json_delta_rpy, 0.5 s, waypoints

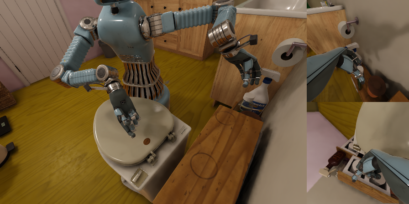R 675 212 161, 67 69 27, 19 20 -96, 16, tips 17 61 127, 16 117 128, 6 70 81, -9 63 71, -21 61 63. L 375 630 198, 51 22 -83, 71 -65 27, 64, tips 16 -49 128, 25 -130 128, 7 -129 128, -11 -130 122, -28 -133 106. Camera 927 392 550, -70 -24 -68, -26 96 -7

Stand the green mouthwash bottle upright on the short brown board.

{"right": {"position": {"x": 0.3, "y": 0.2, "z": 0.0}, "grip": 0.13, "thumb": {"thumb_x": -0.8, "thumb_y": 0.4, "thumb_z": -0.3}, "index": {"index_x": 0.9, "index_y": -0.7, "index_z": 0.1}, "middle": {"middle_x": 0.1, "middle_y": -0.7, "middle_z": 0.5}, "ring": {"ring_x": 0.1, "ring_y": 0.0, "ring_z": -0.3}, "little": {"little_x": 1.4, "little_y": -0.8, "little_z": -0.8}}, "left": {"position": {"x": -35.7, "y": 9.4, "z": -19.3}, "rotation": {"roll": 15.6, "pitch": 9.3, "yaw": 2.7}, "grip": 0.60, "thumb": {"thumb_x": 0.0, "thumb_y": 0.6, "thumb_z": 0.8}, "index": {"index_x": 0.0, "index_y": -0.1, "index_z": 0.0}, "middle": {"middle_x": 0.0, "middle_y": -0.2, "middle_z": 0.0}, "ring": {"ring_x": 0.0, "ring_y": -0.1, "ring_z": -0.1}, "little": {"little_x": -0.4, "little_y": 0.7, "little_z": -0.1}}}
